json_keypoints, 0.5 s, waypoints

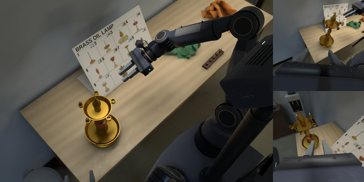R 479 -18 268, 27 80 -54, 95 -32 0, 26. L 269 374 289, 69 -44 -57, -54 -84 0, 69. Base. Camera -48 428 1199, 39 -39 -84, -70 -71 0
{"right": {"points": [445.8, -113.9, 332.7, 456.6, -10.5, 268.5, 500.4, -25.5, 268.4]}, "left": {"points": [185.7, 426.6, 357.7, 244.8, 336.4, 288.8, 292.5, 411.7, 288.7]}, "base": [0.0, 0.0, 0.000]}

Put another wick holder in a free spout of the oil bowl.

{"right": {"points": [369.1, -280.8, 279.4, 416.7, -188.4, 215.2, 452.1, -218.4, 215.1]}, "left": {"points": [185.4, 426.2, 357.9, 244.5, 336.1, 288.9, 292.2, 411.5, 288.9]}, "base": [0.0, 0.1, 0.000]}
